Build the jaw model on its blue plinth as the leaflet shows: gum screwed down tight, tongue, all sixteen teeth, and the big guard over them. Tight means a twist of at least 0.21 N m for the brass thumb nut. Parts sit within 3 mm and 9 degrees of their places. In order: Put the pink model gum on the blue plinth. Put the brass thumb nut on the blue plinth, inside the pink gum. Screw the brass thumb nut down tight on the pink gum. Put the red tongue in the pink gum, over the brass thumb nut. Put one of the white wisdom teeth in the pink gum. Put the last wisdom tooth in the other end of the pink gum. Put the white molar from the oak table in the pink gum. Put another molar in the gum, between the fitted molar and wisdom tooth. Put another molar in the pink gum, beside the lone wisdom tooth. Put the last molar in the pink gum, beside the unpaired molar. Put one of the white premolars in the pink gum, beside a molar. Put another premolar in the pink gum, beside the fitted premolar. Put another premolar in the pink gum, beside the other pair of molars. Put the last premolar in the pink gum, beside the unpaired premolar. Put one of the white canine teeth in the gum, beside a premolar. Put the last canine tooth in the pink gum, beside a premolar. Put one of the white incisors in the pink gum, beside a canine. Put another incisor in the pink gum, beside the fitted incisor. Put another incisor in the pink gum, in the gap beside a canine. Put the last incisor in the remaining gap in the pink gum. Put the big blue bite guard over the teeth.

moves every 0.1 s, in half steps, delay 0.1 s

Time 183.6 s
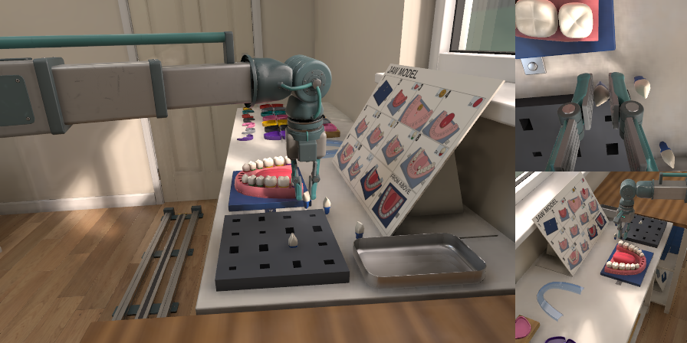C521 R520569407501599514600499498014e496514391

R432420555496432499500
R418440564496418499500
R412462568496412501500
R411480568499410503500
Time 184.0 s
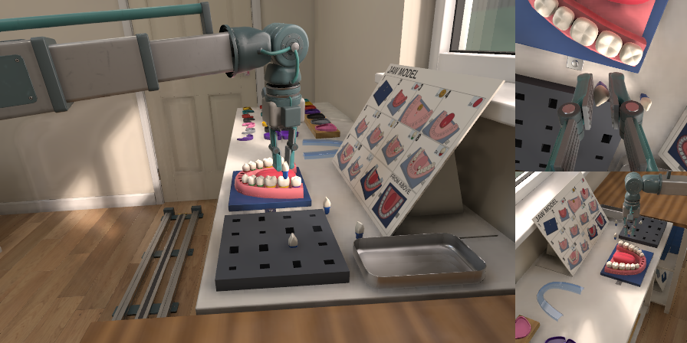C521 R508557416497599511593499538014e488502399

R410496567501410502500
R412508566501412504500
R419524562501416504500
R429538554503426503500
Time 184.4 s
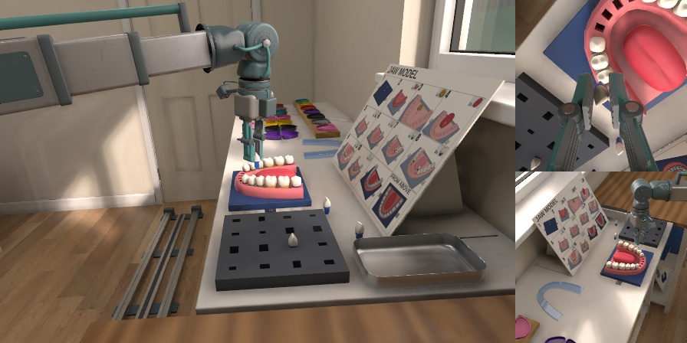C521 R493556428491599507560500580014e477500410

R451546537503448503500
R473546519503472501500
R490532507
hold
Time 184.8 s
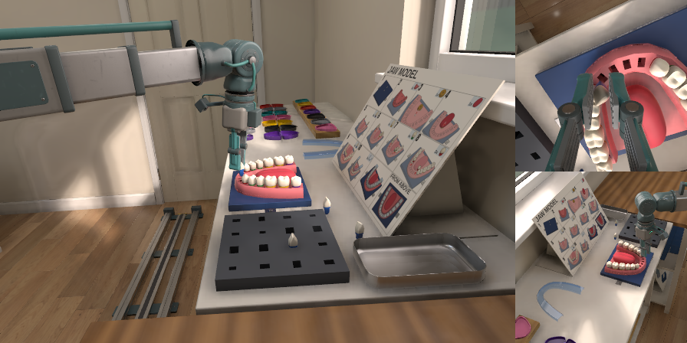C521 R485563434488599505535500594014e471507417

hold
hold
R500502500
R500506500
R502510499501498502500
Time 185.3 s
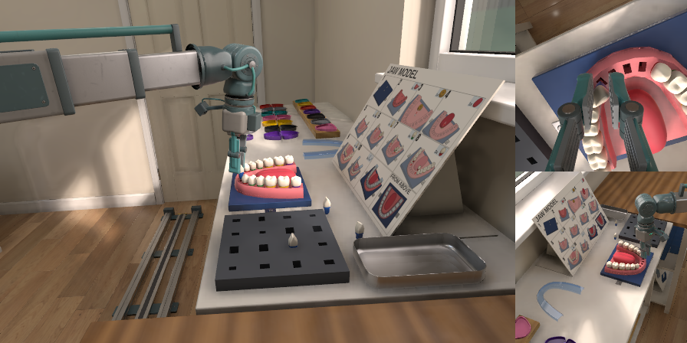C521 R485565434488599505534499594014e470508418

R502512499
R502514499
R500514500
R500514500
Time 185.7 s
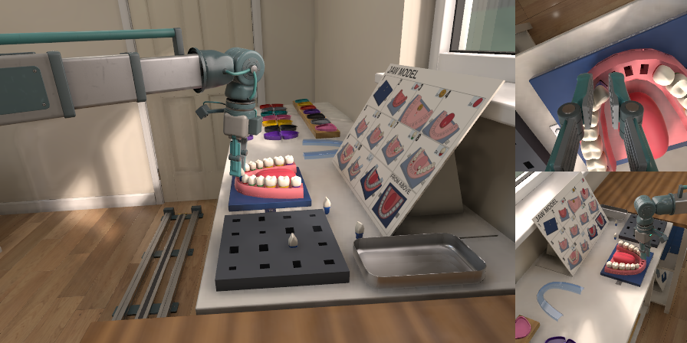C521 R485567434487599505533499594014e471510418

R500514500
R500514500
R500510500
hold
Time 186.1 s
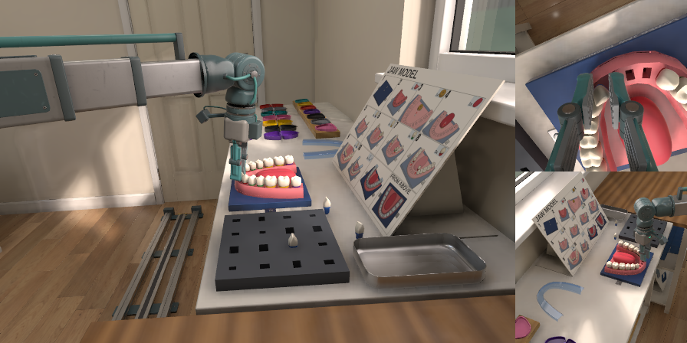C521 R485569434487599505533499594014e471512418

hold
R500502500500500500510
R500502500500500500507
hold
R500502500
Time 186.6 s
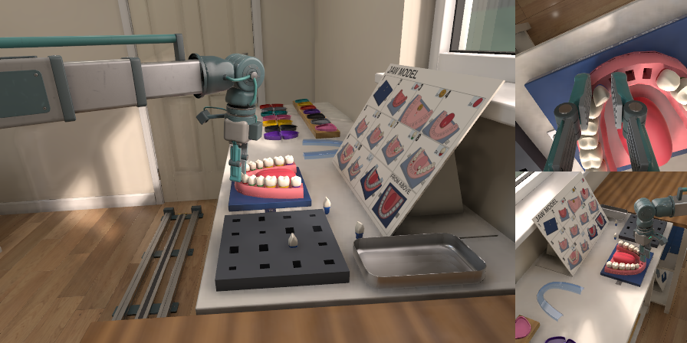C521 R485570434487599505533499594022e471513418

R500494500
R500478500
R505462496500504500500
R519460488497514499500
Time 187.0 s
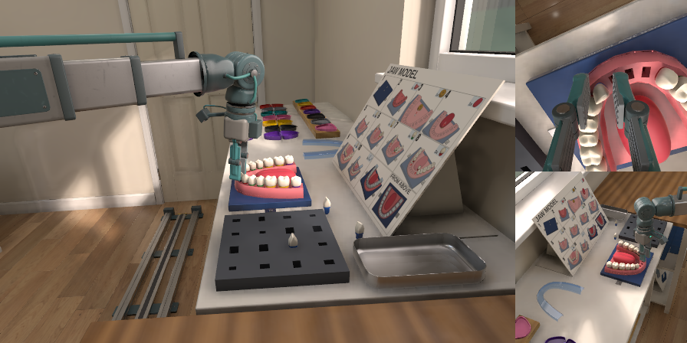C521 R485568434487599505534499594021e471512418

R538468475495528497504
R566480458492546496500
R591486444491562497500
R610492431490574495500
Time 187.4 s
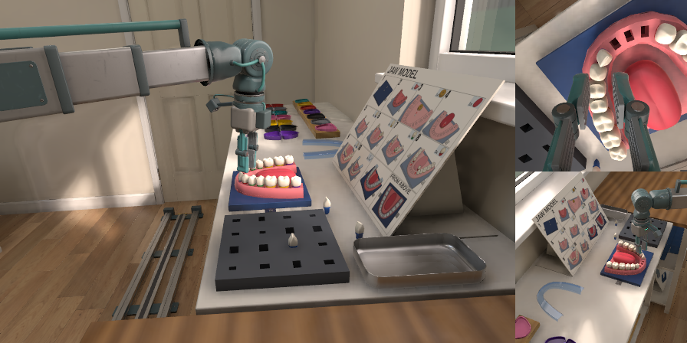C521 R492562429490599505551501586024e475507415

R619498426489582493500
R622504423489584493500
R621510424491584492500
R613520428493578492500
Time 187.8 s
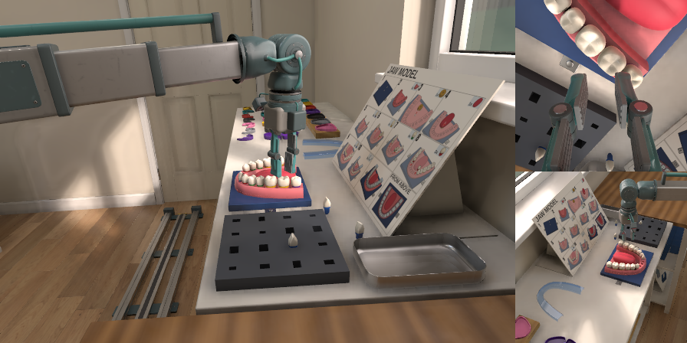C521 R513562416495600502585503552025e491506406

R598526437493568492500
R572532456496550493500
R544532473496532495500
R520524485
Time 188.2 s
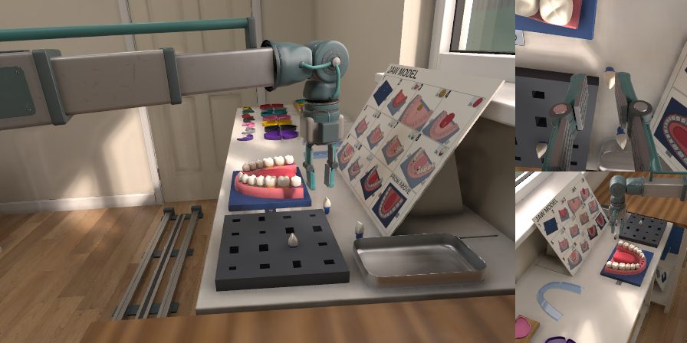C521 R529567406499600500599501517025e505509398

R506512494499506498500
hold
hold
R501512502
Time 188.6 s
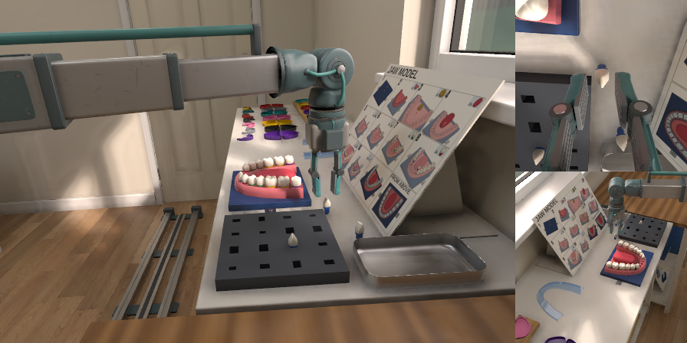C521 R530569405500600500599500512025e507512397

R501524502
R501532502
R501532502
R500522500
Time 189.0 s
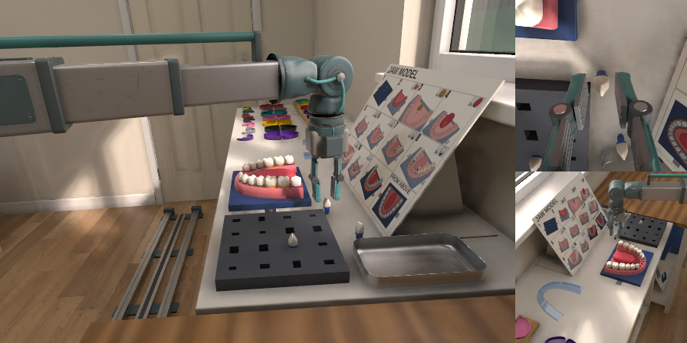C521 R530573405500600500599500512025e507514397

R500512500
hold
hold
R500500500500500500475
hold
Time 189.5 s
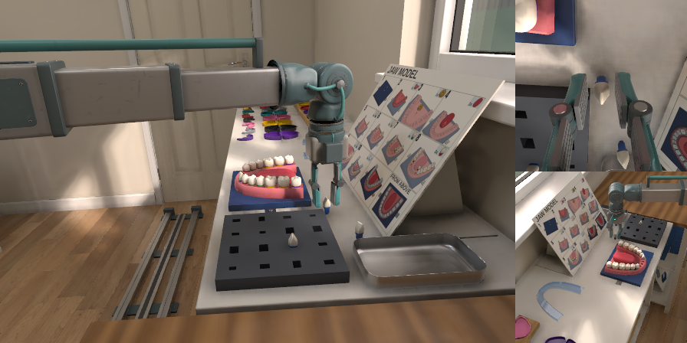C521 R530575405500600500599500512025e507517397

hold
hold
hold
hold
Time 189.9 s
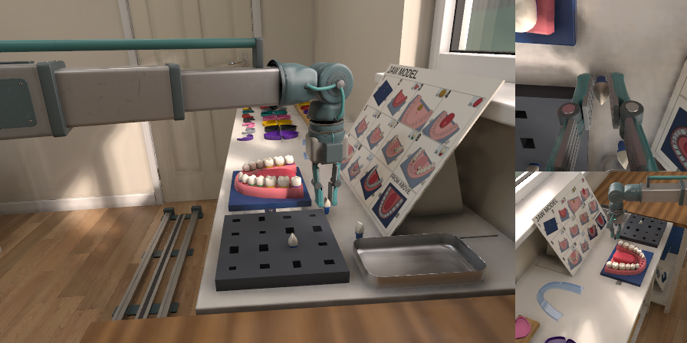C521 R530575405500600500599500512014e507517397

hold
hold
R497474503
R490448507
R466420526
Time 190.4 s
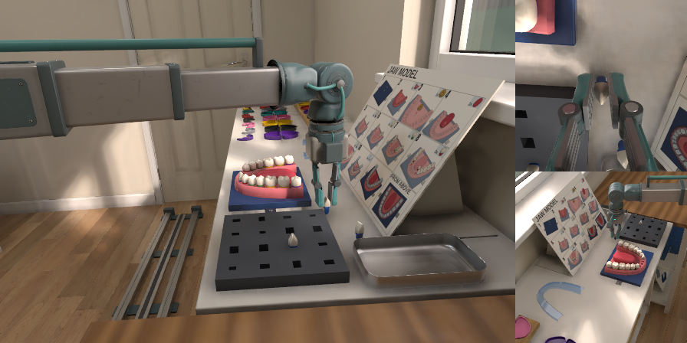C521 R530575405500600500599500512013e507516397

R440412542
R415422563
R396440575
R386464583500498500500
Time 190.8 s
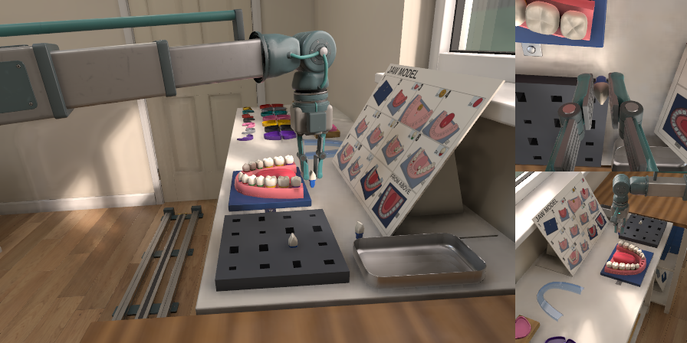C521 R522560412500600500599500512013e498504403

R381480586
R379496587
R383510586
R396524575501498502500
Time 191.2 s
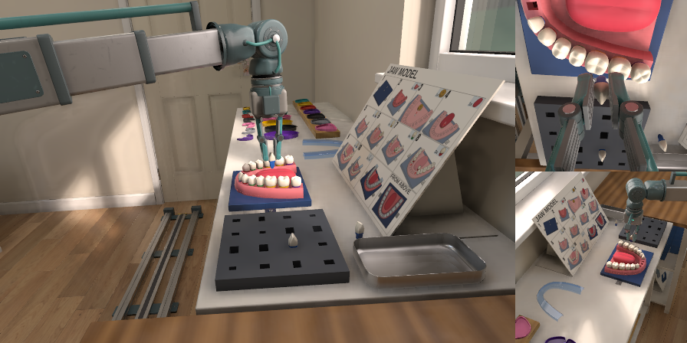C521 R502555427501600499599499513013e479500415

R416536560
R447544538
R474544519
R492532507
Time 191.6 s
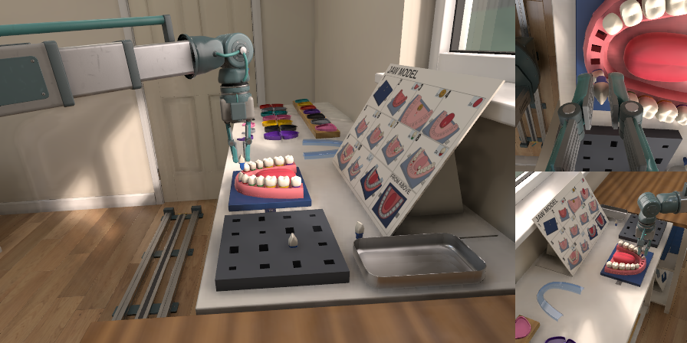C521 R486561438500600499599500514013e466504423

hold
hold
hold
hold
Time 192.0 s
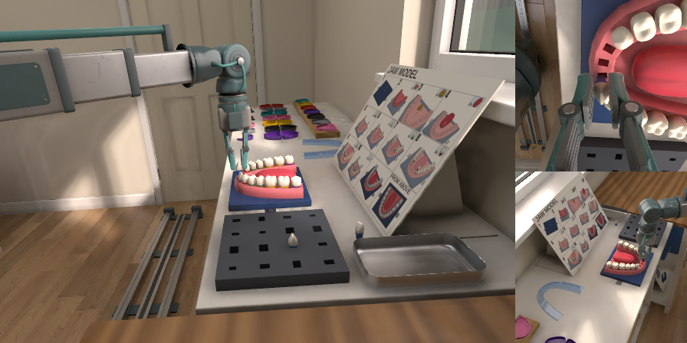C521 R485565439500600500599500514013e465508424

R502506499
R502510499499500498500
R502514499
R502514499
R499514498
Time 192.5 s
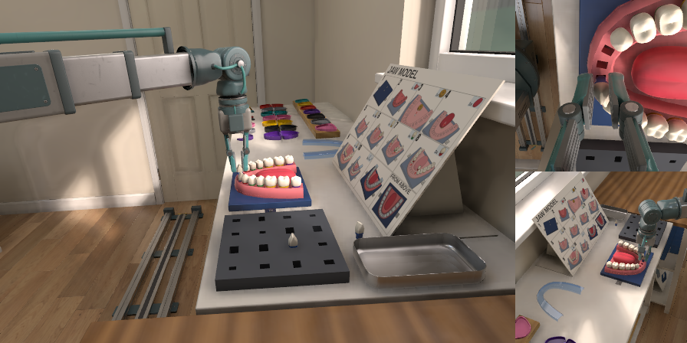C521 R485566438501600500599499514013e465509424

R499514498
R500514500
R500514500
R500510500
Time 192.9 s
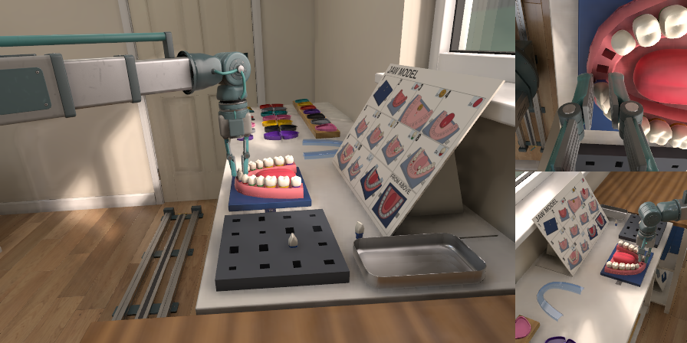C521 R485569438501600499599499514013e465511424

hold
hold
R500502500500500500510
R500502500500500500507
hold
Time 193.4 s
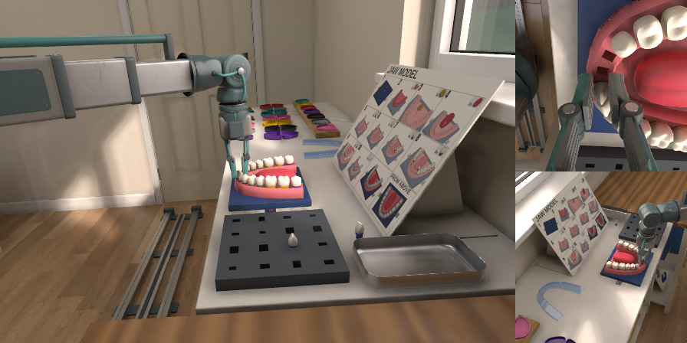C521 R485569438501600499599499514014e465512424

hold
R500494500
R500474500
R503456495
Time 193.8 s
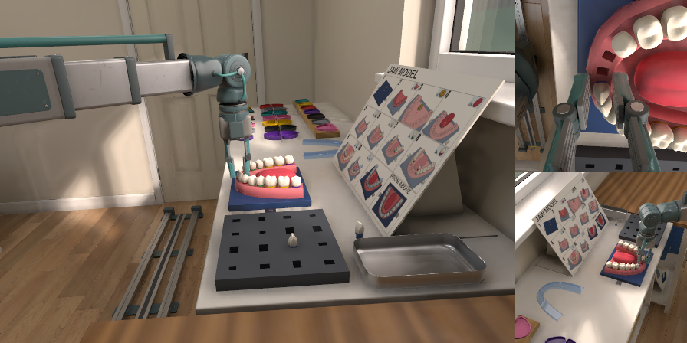C521 R485569438501600499599499514020e464512424

R509454476500502500500
R517464448500502500504
R531478412500504500500
R541484384501506502500
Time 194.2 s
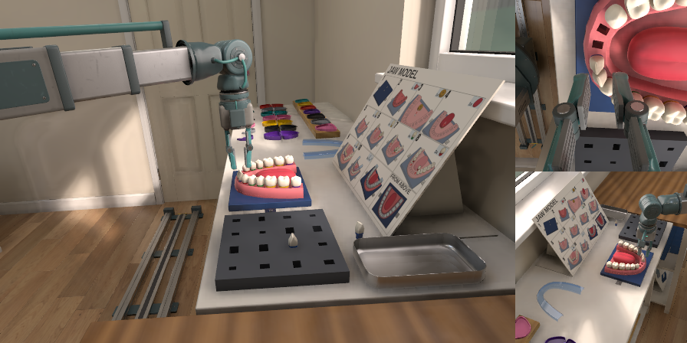C521 R487562433501600500599499513020e466506421

R547492365501508502500
R549496358500508500500
R549500358498506501500
R551502356498506501500
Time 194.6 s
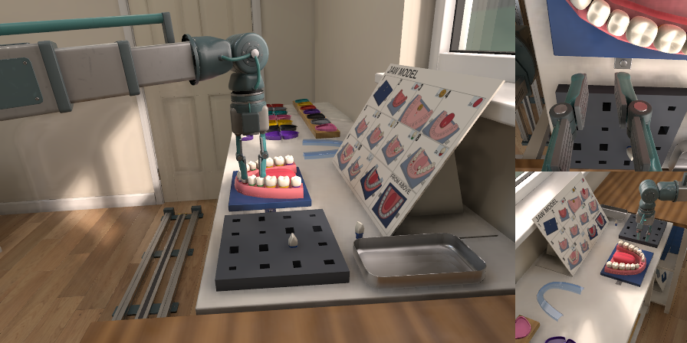C521 R495561410500600500600500509024e472505402

R551506356498506501500
R551512356499508498500
R550518360499508498500
R546524374
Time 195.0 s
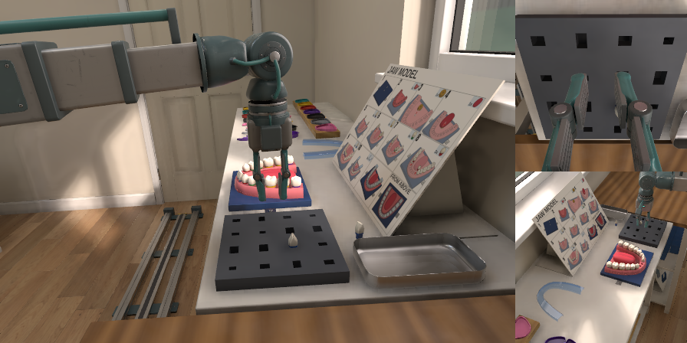C521 R504562385500600500600500505024e479505381

R534530403498504501500
R522532436
R511522467
hold
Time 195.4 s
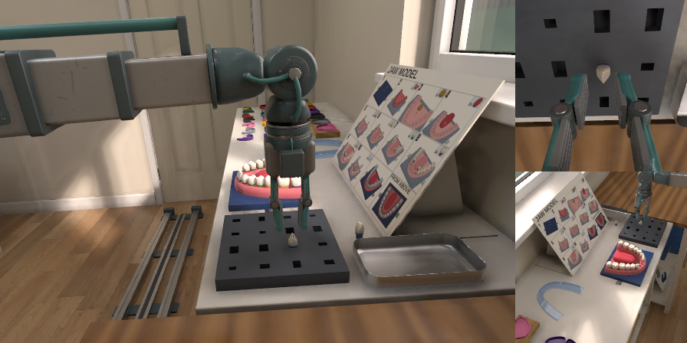C521 R510567369500600500600500502024e485509366

hold
hold
R500512500500502500500
R500526500
R500534500
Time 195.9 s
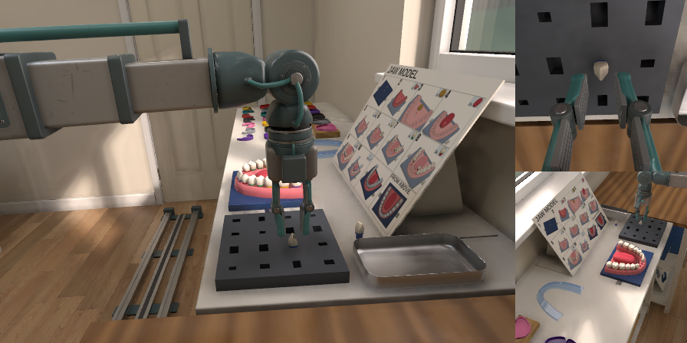C521 R510568368500600500600500502024e485511365

R501532502499502498500
R501522502
R500512500
hold
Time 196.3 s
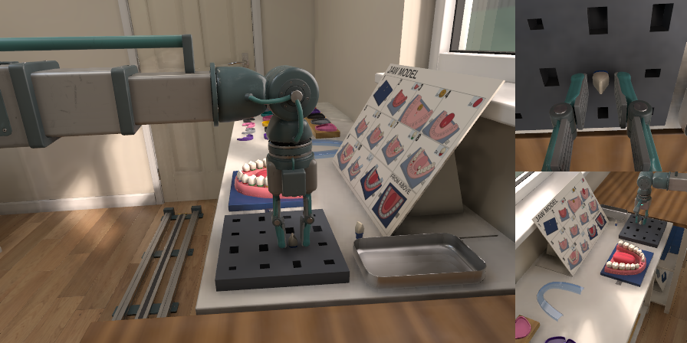C521 R510573369500600499600500501024e485515365

hold
R500500500500500500476
hold
hold
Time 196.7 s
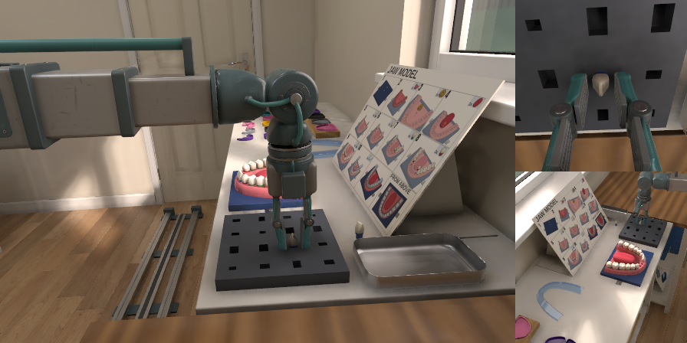C521 R510574368501600499600499501024e485516365

hold
hold
hold
hold
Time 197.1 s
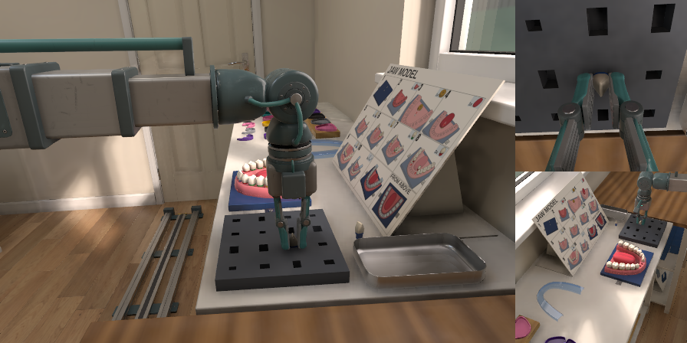C521 R510574368501600499600499501014e485516365

hold
R501472502
R499446509
R489424537500506500500
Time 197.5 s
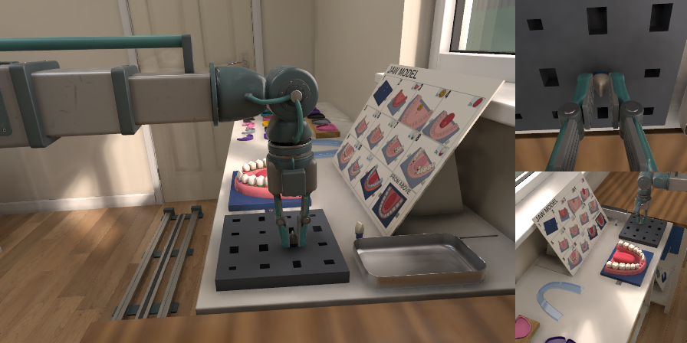C521 R510571369501600499600499501014e485515365

R477422572502512499500
R465432608500518500500
R458448631500520500500
R453466643501522502500
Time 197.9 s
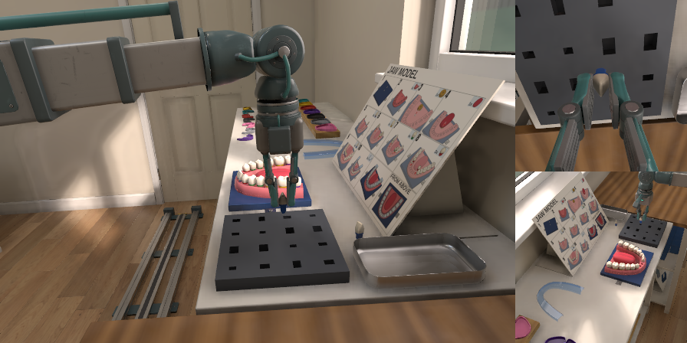C521 R506559382501600499600499494014e482504374

R453478647501524502500
R451490650501524502500
R452498652500524500500
R452506652500524500500
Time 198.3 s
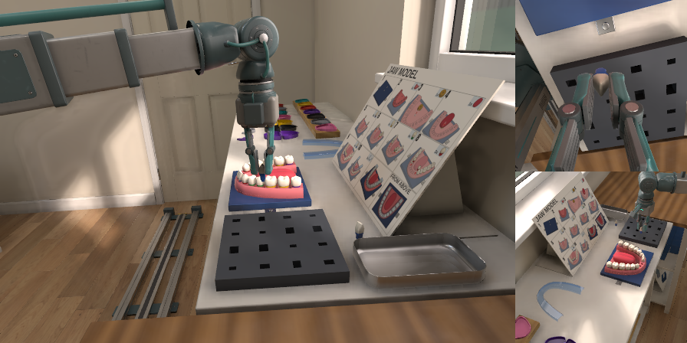C521 R498555407500600499598499480013e476500395

R451512650502524499500
R454524645503524501500
R457534634503522501500
R467544601501516502500
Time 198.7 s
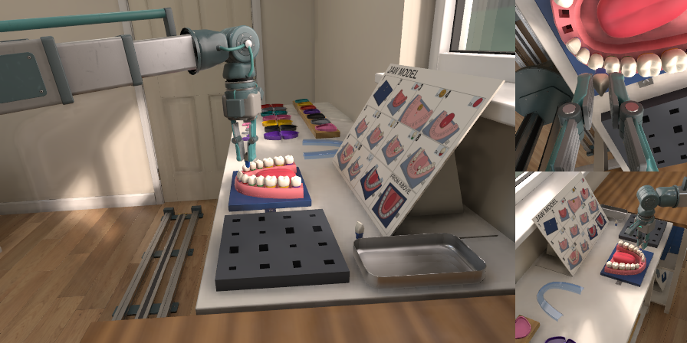C521 R490558433500600499594499466013e469501417

R479546566500510500500
R491536530
R497518511502502499500
hold
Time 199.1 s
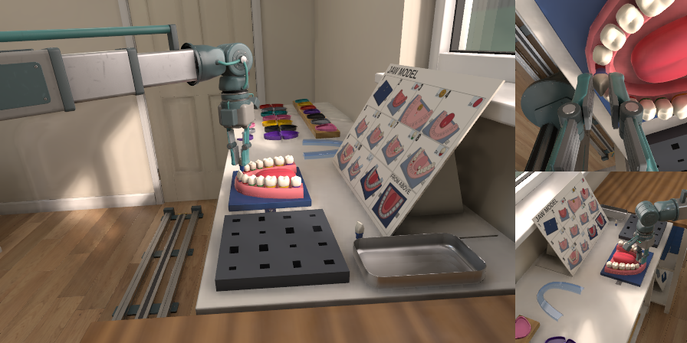C521 R486565444500600498592499460013e466508430

hold
R500502500
R500504500
R499508498502500499500
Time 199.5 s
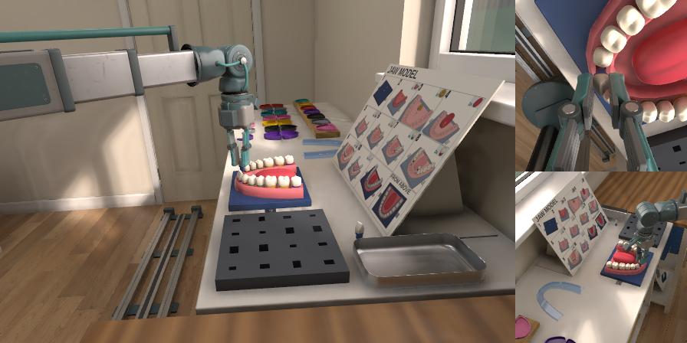C521 R486565444500600499592499460013e466508429

R499512498
R499514498
R500514500
R500514500
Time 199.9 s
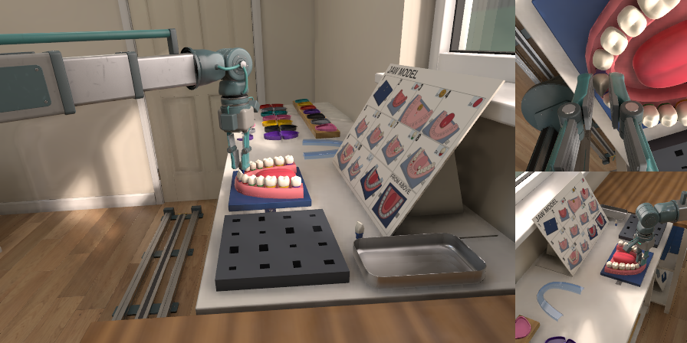C521 R486567444500600500592500460013e466510429

R500514500
R500514500
R500510500
R500506500
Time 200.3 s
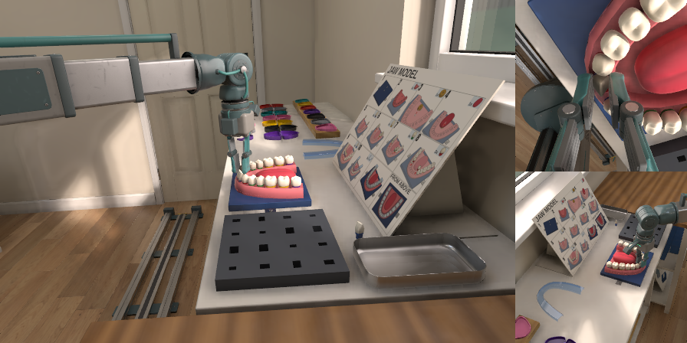C521 R486569444500600500592500460013e466512429

hold
hold
R500502500500500500510
R500502500500500500507
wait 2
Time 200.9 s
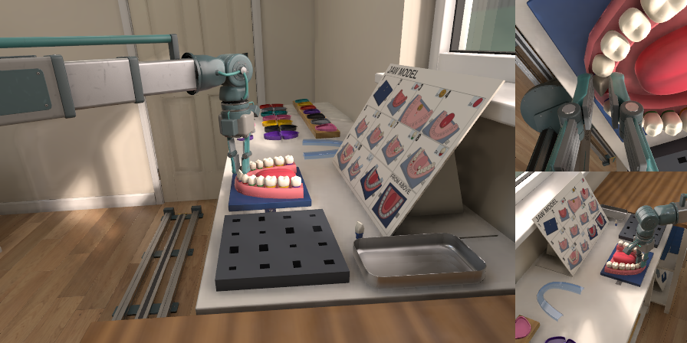C521 R486570444500600500592500460015e466512429

hold
hold
R500494500
R500472500
R503452497500498500500
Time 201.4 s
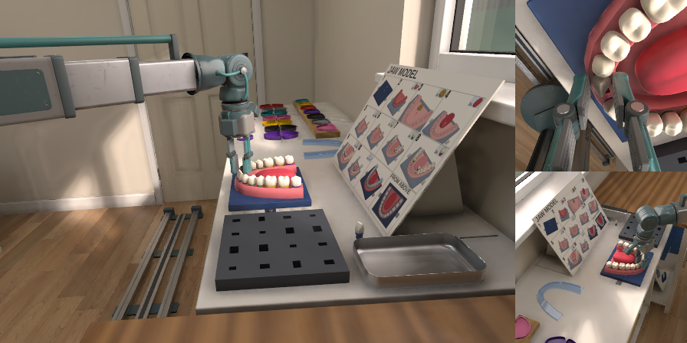C521 R486569444500600500592500460021e466512429

R512448486500494500500
R527460466500488500504
R551472437500478500500
R573482412500470500500
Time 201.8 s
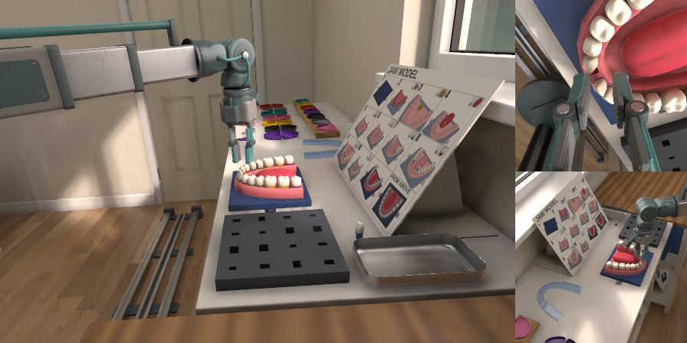C521 R489561440501600500593499464021e467506427

R587488392498462501500
R593494384498460501500
R596498381500458500500
R598500380500458500500
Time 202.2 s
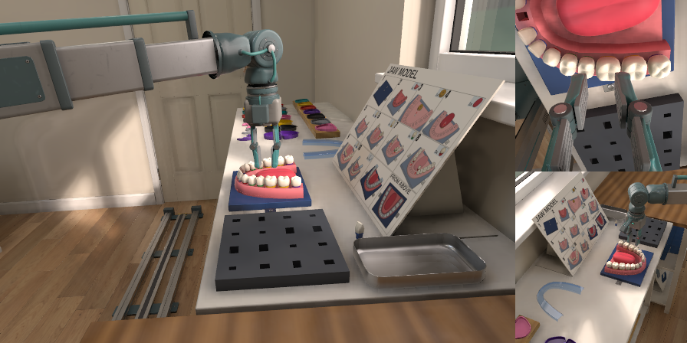C521 R504559422500600500599500485025e479503413

R598504380500458500500
R598506380500458500500
R596512381499458498500
R595518384499458498500
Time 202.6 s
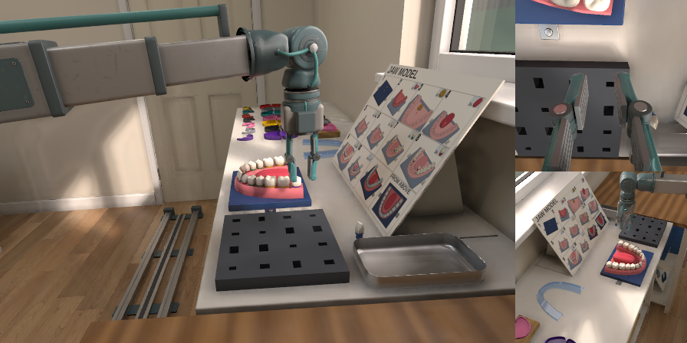C521 R521560402500600501599500511025e495504395

R592526387497460499500
R583534398498464501500
R564538423498472501500
R541538451500482500500
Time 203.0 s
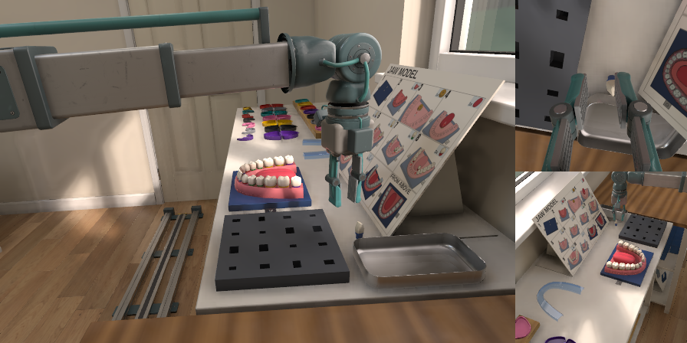C521 R536565383500600500594500533025e510507379

R518526477
hold
R501502497
R500500500
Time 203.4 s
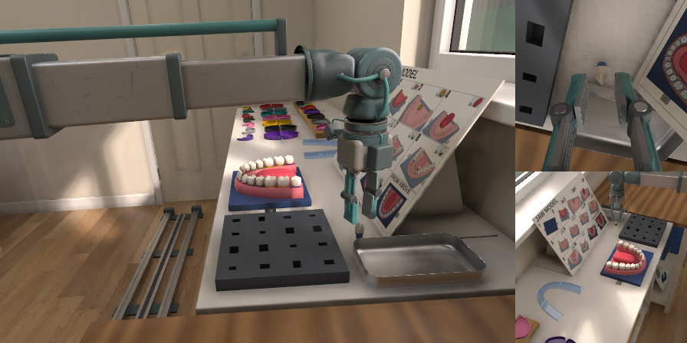C521 R540569378500600501592500539025e515512374

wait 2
R500508500499498498500
R501520502
R501530502497498499500
R503534501
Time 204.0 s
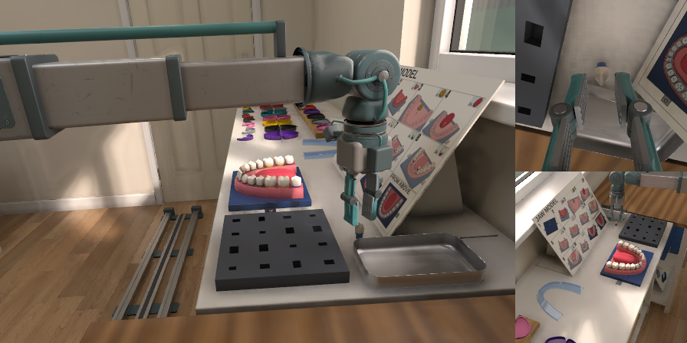C521 R540570378500600500592500539025e515513374

R500528500
hold
hold
hold
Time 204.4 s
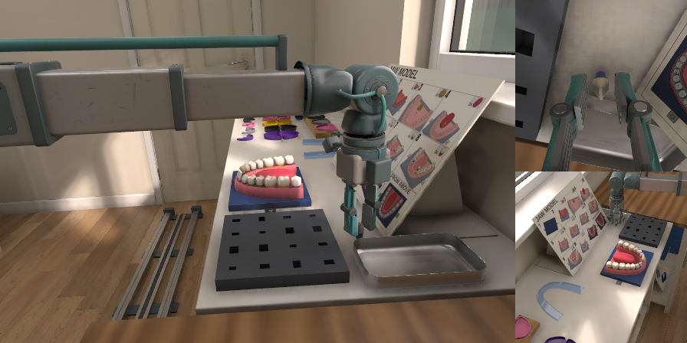C521 R540575378500600499592500540025e515517374

R502500499500500500475
hold
hold
hold
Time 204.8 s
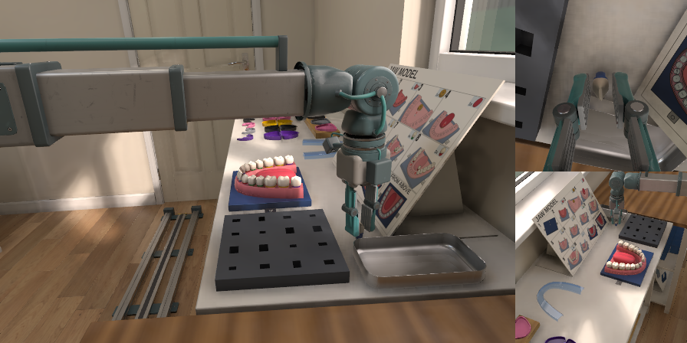C521 R540575378501600499592500539015e515517374

hold
hold
hold
hold
R497474503
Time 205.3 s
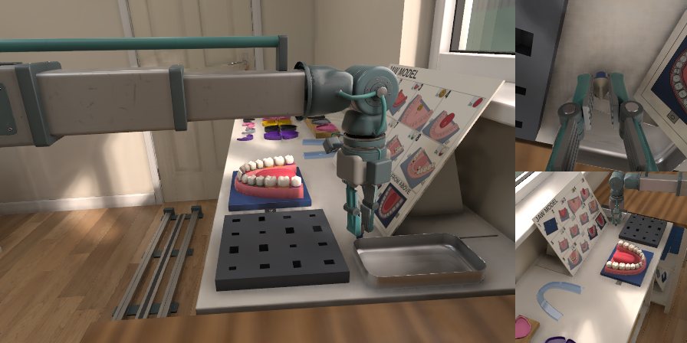C521 R540575378500600499592500539013e515517374

R491446511500502500500
R470420533501508502500
R449412556501514502500
R429418581501518502500
